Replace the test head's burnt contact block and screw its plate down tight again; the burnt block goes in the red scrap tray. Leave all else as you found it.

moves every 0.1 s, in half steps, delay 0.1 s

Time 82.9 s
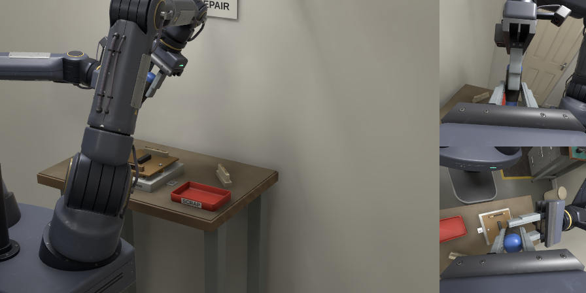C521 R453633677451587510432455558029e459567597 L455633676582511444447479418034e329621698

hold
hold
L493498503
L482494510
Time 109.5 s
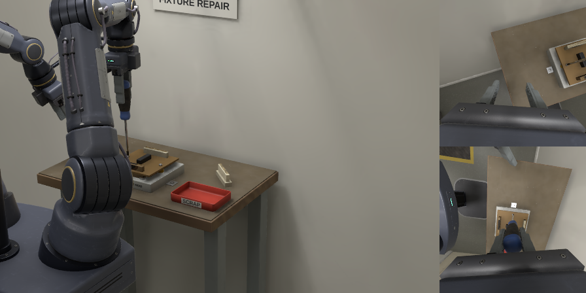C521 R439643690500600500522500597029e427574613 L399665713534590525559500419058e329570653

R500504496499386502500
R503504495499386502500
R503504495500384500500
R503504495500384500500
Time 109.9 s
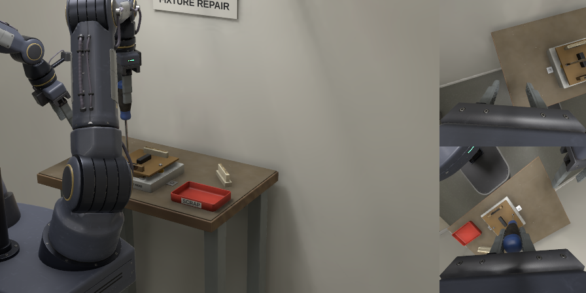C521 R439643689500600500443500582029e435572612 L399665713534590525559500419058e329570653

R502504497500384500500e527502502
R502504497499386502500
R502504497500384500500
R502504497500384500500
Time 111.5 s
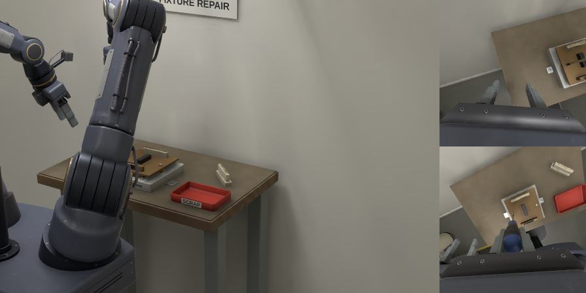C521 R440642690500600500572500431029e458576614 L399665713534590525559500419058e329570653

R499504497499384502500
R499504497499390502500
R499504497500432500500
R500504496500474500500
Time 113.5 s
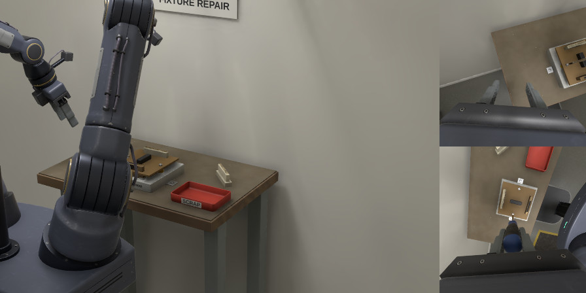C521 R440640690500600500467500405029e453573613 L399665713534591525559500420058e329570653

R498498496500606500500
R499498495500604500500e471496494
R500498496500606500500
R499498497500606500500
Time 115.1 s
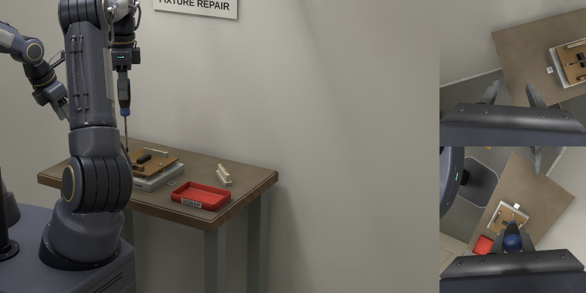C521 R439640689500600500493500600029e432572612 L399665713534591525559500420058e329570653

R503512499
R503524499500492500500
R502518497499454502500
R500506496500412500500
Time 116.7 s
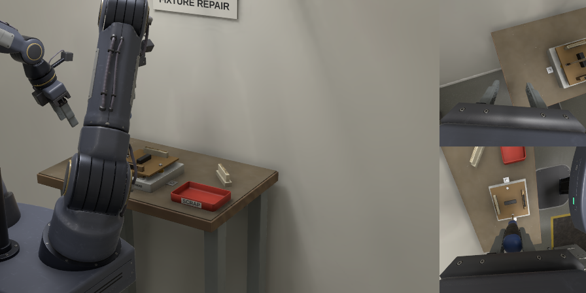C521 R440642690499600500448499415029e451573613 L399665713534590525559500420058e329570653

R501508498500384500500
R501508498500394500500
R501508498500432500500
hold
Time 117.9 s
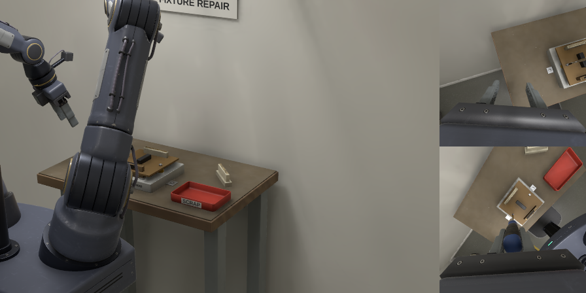C521 R440640690500600500522500402029e456575614 L399665713534591525559500419058e329570653

R545470471500526500500
R577488450500534500500
R592496441500536500500
R591502443499536502500
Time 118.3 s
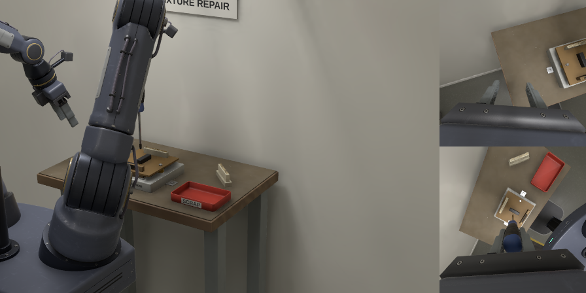C521 R452636683500600500501500400029e459572607 L399665713534591525559500419058e329570653

R559516461500530500500
R527528482498528499500
R507520492498546499500
R502506497500570500500
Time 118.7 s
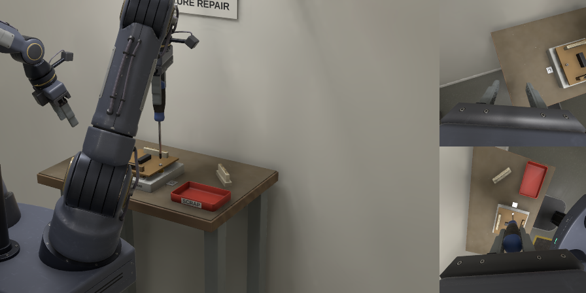C521 R462640676500600499476499403029e463569599 L399665713534591525559500420058e329570653

R499498497501582498500
R498498496500584500500
R498500496500584500500
R499500495500580500500
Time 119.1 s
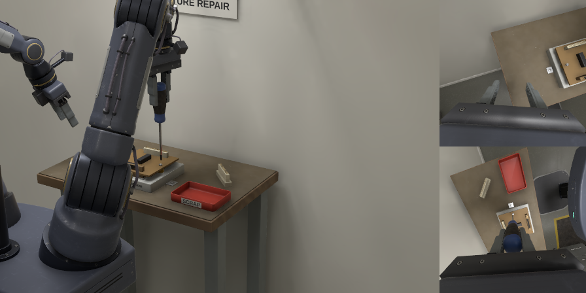C521 R462640676500600500426500433029e461568599 L399665713534591525559500420058e329570653

R500498496500548500500
R499498497500518500500
hold
R499498497500500500500
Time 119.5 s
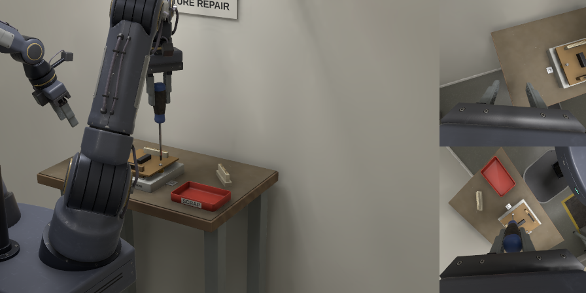C521 R462640676500600500409500458029e459568599 L399665713534591525559500420058e329570653

R501498498500494500500e493500503
R501498498500460500500
R501500498500428500500
R501504498500440500500
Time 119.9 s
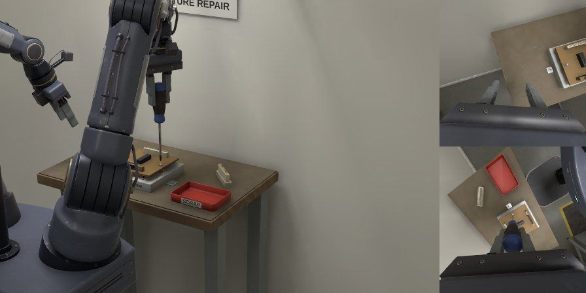C521 R462640676500600500419500441029e458568599 L399665713534591525559500419058e329570653

R499512497502470501500
R498518496500488500500
R499518497500494500500
R499512497500486500500
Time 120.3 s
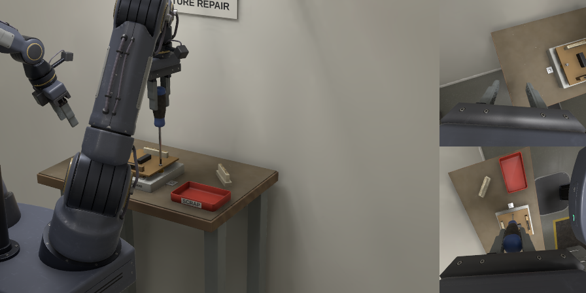C521 R462643676500600500434500424029e460568599 L399665713534591525559500420058e329570653

R501506498500474500500
R501506498500456500500
R501506498500438500500
R501506498500420500500
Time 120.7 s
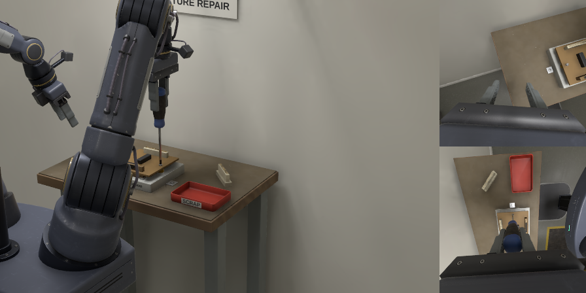C521 R462643676500600500455500411029e462569599 L399665713534590525559500420058e329570653

R501506498500406500500
R501506498500400500500
R501506498500400500500
R501506498500398500500
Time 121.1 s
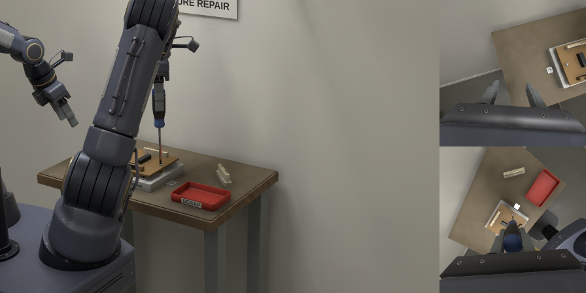C521 R462643676500600500512500401029e466570599 L399665713534590525559500419058e329570653

R499506497500400500500
R499506497500398500500
R499506497500396500500
R501506498500396500500e515508502
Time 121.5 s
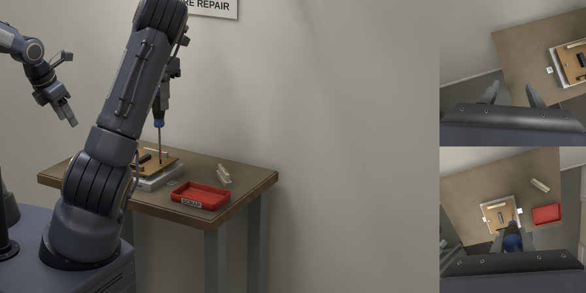C521 R462643677500600500576500435029e470572600 L399665713534590525559500419058e329570653

R501506498499404502500
R499506497500438500500
hold
hold
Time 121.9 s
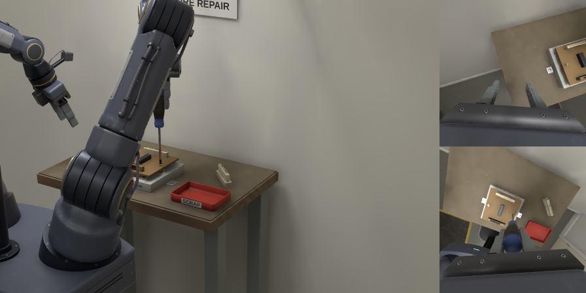C521 R462643677500600500600500495029e473573600 L399665713534591525559500419058e329571653

hold
R501494498
R501484498500508500500
R502484497500546500500
R500492496500588500500
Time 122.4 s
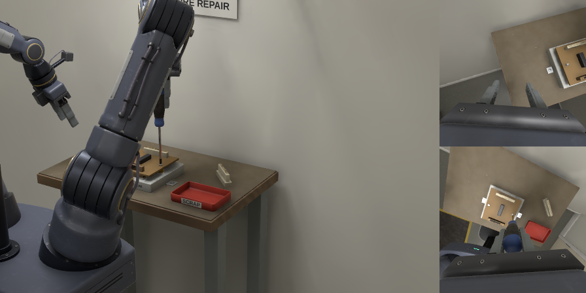C521 R462642677500600500600500493029e472573600 L399665713534591525559500419058e329571653

R499498497500608500500
R501498498500612500500
R502498497500614500500
R500498496500614500500
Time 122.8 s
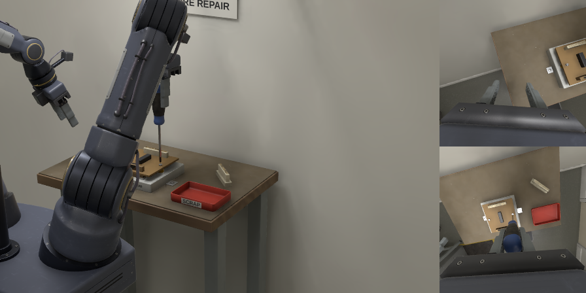C521 R462641677500600500570500429029e469571599 L399665713534591526559500420058e329570653

R500498496500612500500
R502498497500614500500
R499498497500612500500
R499498497498612499500e471492501
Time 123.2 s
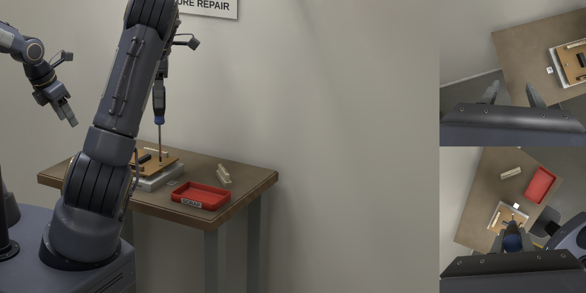C521 R462641676499600500504500400029e465570599 L399665713534591525559500420058e329570653

R499498497498614499500
R498498496500612500500
R499500495500612500500
R500498496500612500500
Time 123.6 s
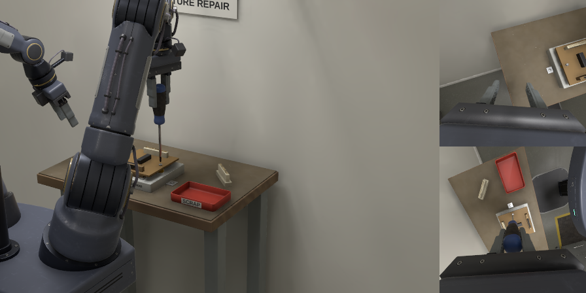C521 R462641676500600500421500438029e459568599 L399665713534591525559500420058e329570653

R499498497500612500500
R498498499500614500500
R498498499500612500500
R499498497500612500500
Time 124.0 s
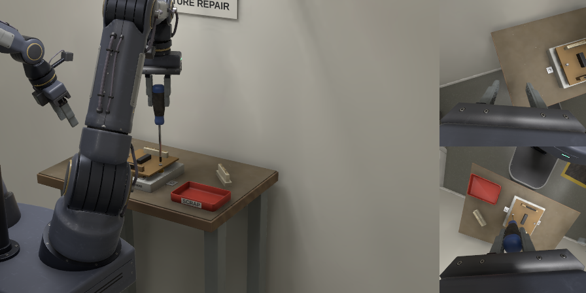C521 R462641676500600500401500517029e455567599 L399665713534591525559500420058e329570653

R499498497500612500500
R499498497500612500500e465498507
R498498499500612500500
R498498499500612500500
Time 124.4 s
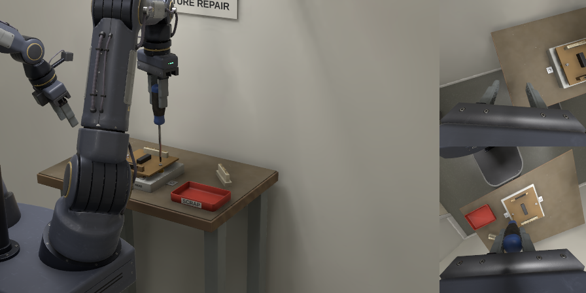C521 R462641676499600500447500585029e449567600 L399665713534591525559500420058e329570653

R501500498500612500500
R501500498498612499500
R498498499498614499500
R498498499501612498500
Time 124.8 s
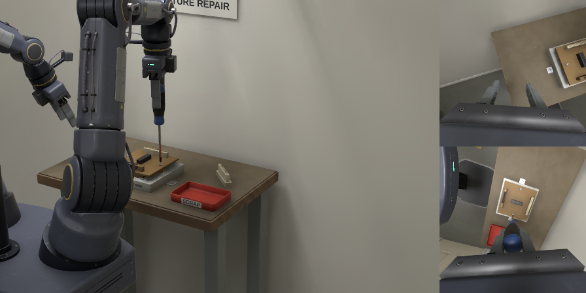C521 R462641676500600500527500596029e442567602 L399665713534591525559500420058e329570653

R501498498501612498500
R502498497500612500500
R503498499500612500500
R501500498500602500500e462512517
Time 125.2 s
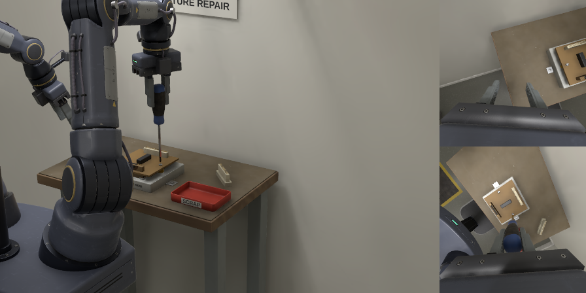C521 R461641676500600500585500553029e435568604 L399665713534591525559500420058e329570653

R501498498500566500500
R500498496500524500500
hold
hold
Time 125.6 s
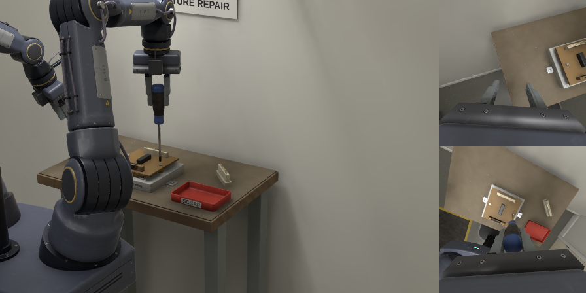C521 R462641677500600500600500495029e430570606 L399665713534591525559500420058e329570653

R501510498
R501520498500492500500
R499516497500454500500
R499506497503412499500
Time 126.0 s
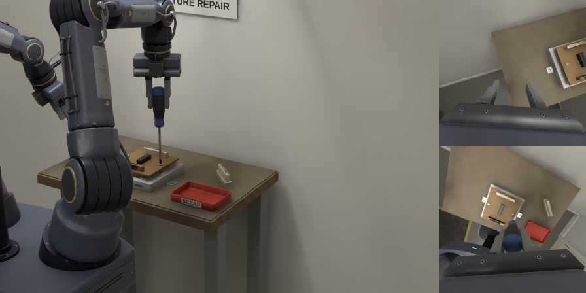C521 R462643677500600499600500497029e430570607 L399665713534590525559500420058e329570653

R499506497502390501500
R499506497500388500500
R499506497500386500500
R500506496502384501500
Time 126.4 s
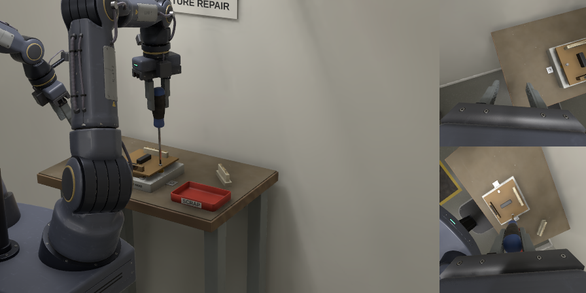C521 R461643676501600500577500563029e436568604 L399665713534590525559500420058e329571654

R500506496501384503500
R500506496501386503500
R500506496500386500500
R500506496500384500500
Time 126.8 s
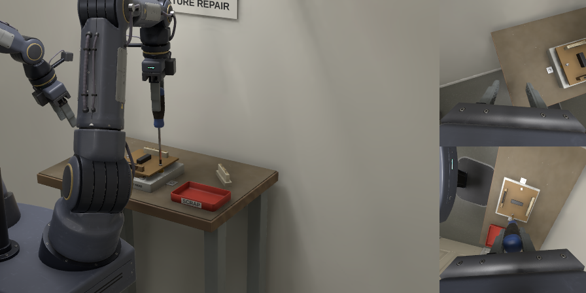C521 R461643676500600500505500600029e444567602 L399665713534591525559500419058e329571654

R500506496499386502500
R502506497499386502500e525502497
R503506495499386502500
R501506494500384500500
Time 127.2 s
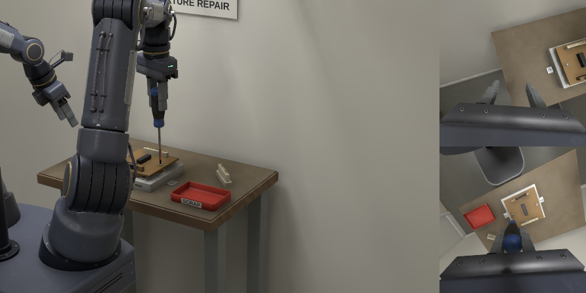C521 R461643676500600500429500570029e451567600 L399665713534590525559500419058e329570653

R502506497500384500500
R502506497500384500500
R502506497499388502500
R502506497500384500500
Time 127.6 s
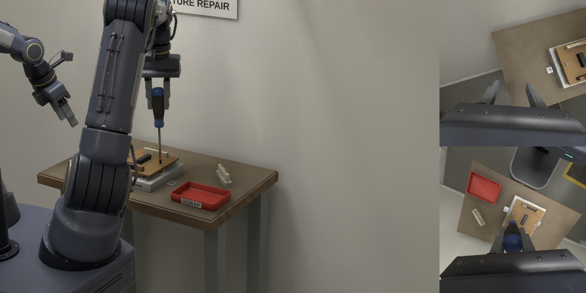C521 R462643676500600500400500494029e456568599 L399665713534590525559500419058e329570653

R502506497500386500500
R502506497500384500500
R503506499500384500500
R503506499500386500500
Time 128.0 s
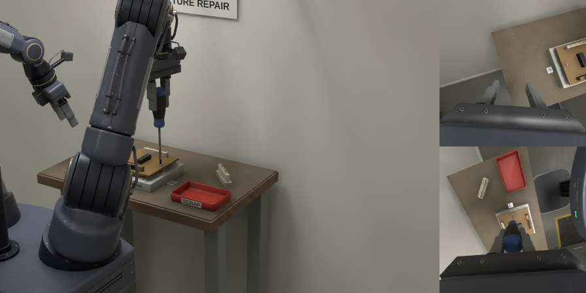C521 R462643676500600500438500422029e462569599 L399665713534590525559500419058e329570653

R501506498500386500500e516506505
R501506498501386498500
R500506500501384498500
R500506500500384500500
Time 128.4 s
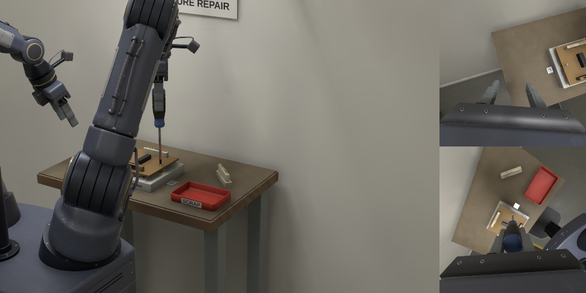C521 R462643676500600500516500401029e466570599 L399665713534590526559500420058e329570653

R501504498500384500500
R501504498500386500500
R501504498500388500500
R499504497502394501500
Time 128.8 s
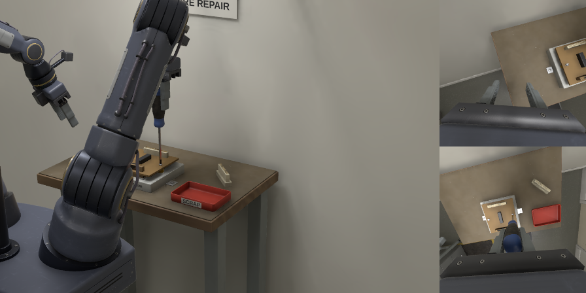C521 R462643677500600500584500446029e471572600 L399665713534591525559500419058e329570653

R499504497502432501500
hold
R500504500500494500500
hold
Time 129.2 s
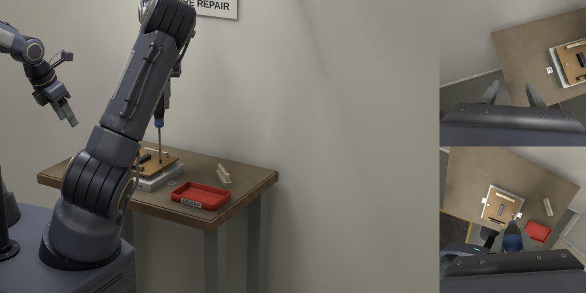C521 R462643676500600500600500494029e473574600 L399665713534590525559500419058e329570653

hold
R499494497
R499484497503508499500
R501482498501546498500
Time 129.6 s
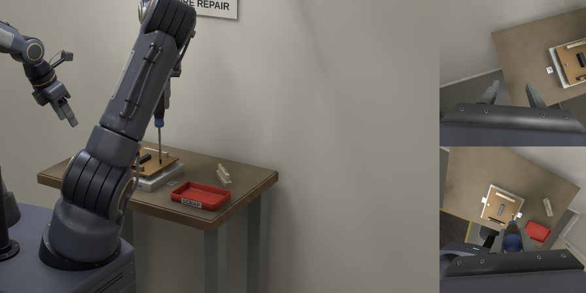C521 R462643677500600499600500495029e473574600 L399665713534591525559500420058e329570653

R502490497500588500500
R502498497500608500500
R502498497500614500500
R500498496500610500500
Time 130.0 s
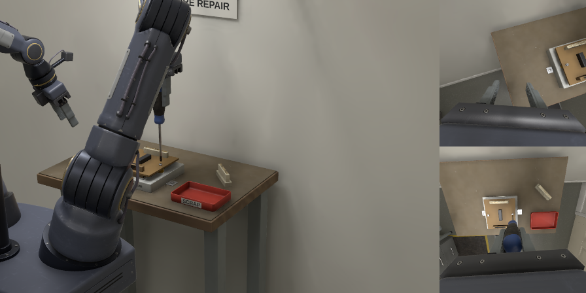C521 R462641677500600500582500443029e471572599 L399665713534591526559500420058e329570653

R500498496500612500500
R500498496500614500500
R499498497500614500500e472492500
R499498497500612500500
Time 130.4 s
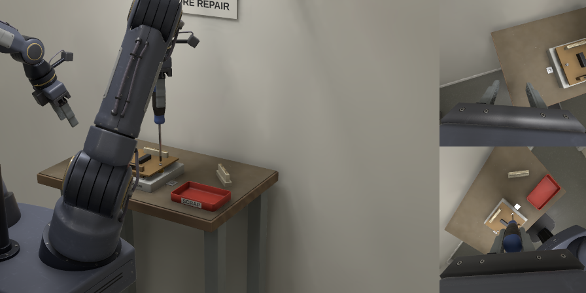C521 R462641676500600500524500403029e467570599 L399665713534591525559500420058e329570653

R499498497500612500500
R500500496500614500500
R499500495500612500500
R498498496500612500500
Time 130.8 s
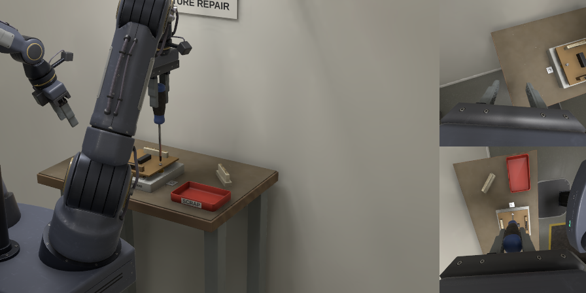C521 R462641676500600500436500424029e461569599 L399665713534591525559500419058e329570653

R499498497500614500500
R499498497500612500500
R499498497500612500500
R497498498500614500500
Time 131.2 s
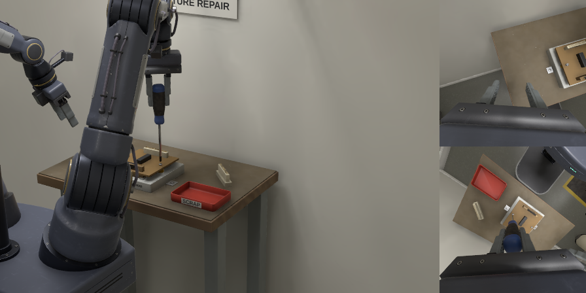C521 R462641676500600500400500496029e457567599 L399665713534591525559500420058e329570653

R498498499500612500500
R498498499500612500500e468496506
R498498499500612500500
R498498499500614500500
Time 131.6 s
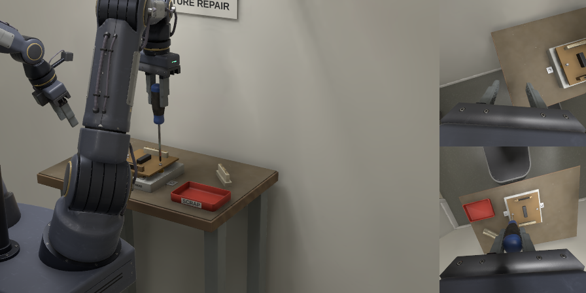C521 R461641676500600500430500571029e451567600 L399665713534591525559500420058e329570653

R501498498500612500500
R501498498500614500500
R501500498500612500500
R501500498500612500500
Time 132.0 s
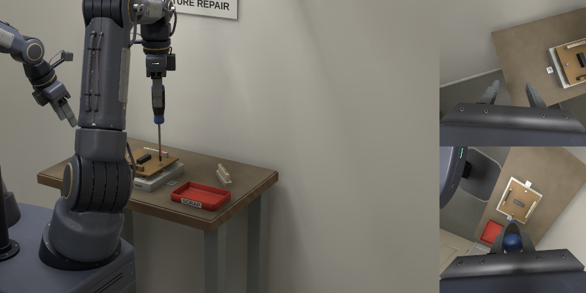C521 R461641676500600500507500600029e445567601 L399665713534591525559500420058e329570653

R501498498500612500500
R501498498501612498500e461506511
R501498498501614498500
R501500498500610500500
